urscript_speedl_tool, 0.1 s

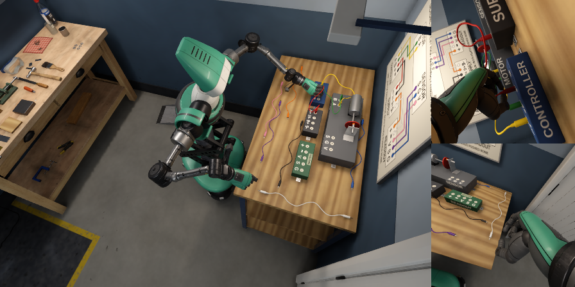R 16 1116 456, 12 94 33, 91 3 -42, 9, tips 18 30 106, 18 64 108, 7 43 74, -10 40 66, -22 39 59. L 510 1271 1059, 91 37 16, -19 4 98, 3, tips 17 -34 106, 18 -60 108, 6 -44 71, -10 -41 63, -21 -39 57. Base. Camera 1347, -10 86 50, 99 11 0

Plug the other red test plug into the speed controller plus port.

speedl(in_tool([0.000, 0.000, 0.000, 0.00, 0.00, 0.00]), a=5) # right
rq_move(232) # right
set_thumb([0.000, 0.000, 0.000]) # right
set_index([0.000, 0.000, 0.000]) # right
set_middle([0.000, 0.000, 0.000]) # right
set_ring([0.000, 0.000, 0.000]) # right
set_little([0.000, 0.000, 0.000]) # right
speedl(in_tool([0.000, 0.000, 0.000, 0.00, 0.00, 0.00]), a=5) # left
rq_move(240) # left
set_thumb([0.000, 0.000, 0.000]) # left
set_index([0.000, 0.000, 0.000]) # left
set_middle([0.000, 0.000, 0.000]) # left
set_ring([0.002, 0.011, 0.016]) # left
set_little([-0.004, 0.003, 0.016]) # left
set_base([0.000, 0.000, 0.00])
